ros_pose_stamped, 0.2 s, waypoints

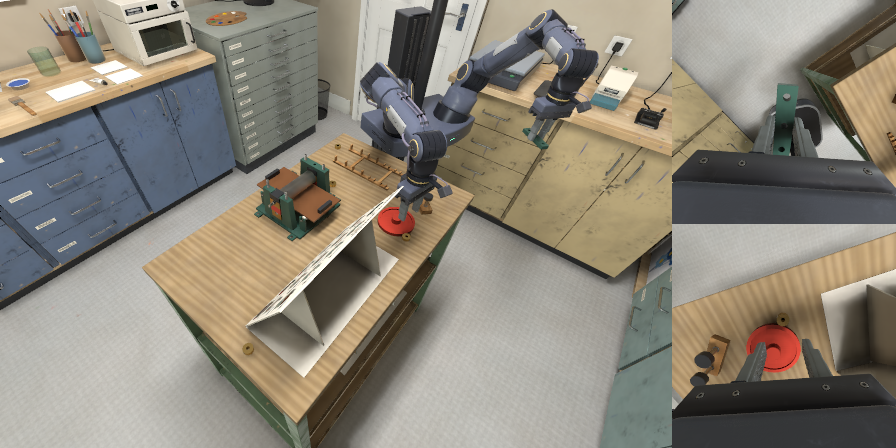R 552 -497 112, 0 0 -100, 19 -98 0, 47. L 535 -3 218, 0 0 -100, -30 -95 0, 23. Base. Camera 1018 -1017 777, -58 34 -74, 48 88 4
right_pose: {position: {x: 0.5522, y: -0.4967, z: 0.1116}, orientation: {x: -0.995, y: -0.095, z: -0.001, w: 0.001}}
right_gripper: {position: 0.0475}
left_pose: {position: {x: 0.5353, y: -0.0032, z: 0.2178}, orientation: {x: 0.988, y: -0.152, z: -0.001, w: 0.001}}
left_gripper: {position: 0.0235}
base: {forward: 0.0000, left: 0.0000, turn_left: 0.000}

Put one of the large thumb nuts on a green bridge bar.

right_pose: {position: {x: 0.5605, y: -0.4939, z: 0.0909}, orientation: {x: -1.000, y: 0.030, z: 0.001, w: 0.001}}
left_pose: {position: {x: 0.5353, y: -0.0033, z: 0.2183}, orientation: {x: 0.988, y: -0.152, z: -0.001, w: 0.001}}
left_gripper: {position: 0.0143}
